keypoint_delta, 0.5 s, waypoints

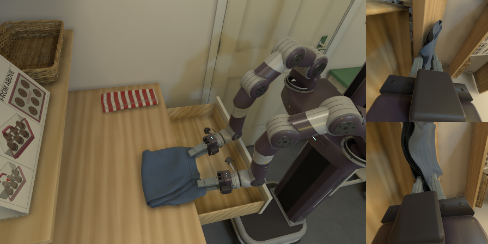R 104 885 655, -86 23 -46, -21 -97 -11, 25. L 137 889 505, -96 25 -8, -25 -97 -1, 25. Base. Camera 1755, 5 72 69, 100 -7 0

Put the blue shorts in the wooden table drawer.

R500499500497491499502511501 L501502501502507499497488499 B501500500
